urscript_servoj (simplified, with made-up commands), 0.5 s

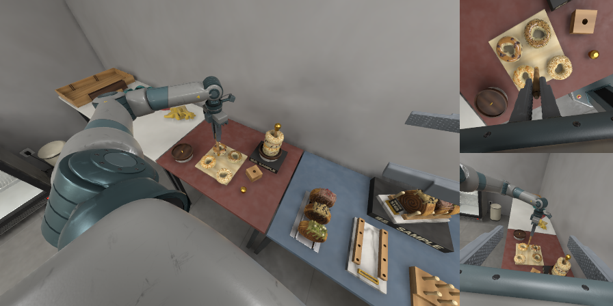R joints 53 41 -18 136 -75 66 -8, 431 -61 624, 8 96 -28, 99 -5 12, 128. L joints 44 70 -48 112 -104 93 24, 500 456 251, 0 -1 -100, -21 -98 1, 14. Torso joints 889. Base. Camera 114 50 809, 48 41 -77, 64 -77 0
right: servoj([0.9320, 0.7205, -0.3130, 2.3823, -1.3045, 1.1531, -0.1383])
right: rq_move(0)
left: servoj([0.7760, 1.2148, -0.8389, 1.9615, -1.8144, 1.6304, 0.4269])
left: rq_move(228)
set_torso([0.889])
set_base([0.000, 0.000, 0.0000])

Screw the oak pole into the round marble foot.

right: servoj([0.9325, 0.7202, -0.3140, 2.3812, -1.3051, 1.1537, -0.1386])
left: servoj([0.6053, 1.4732, -0.8151, 1.8441, -1.7082, 1.3900, 0.5655])
left: rq_move(255)
set_base([0.000, 0.000, -0.0002])
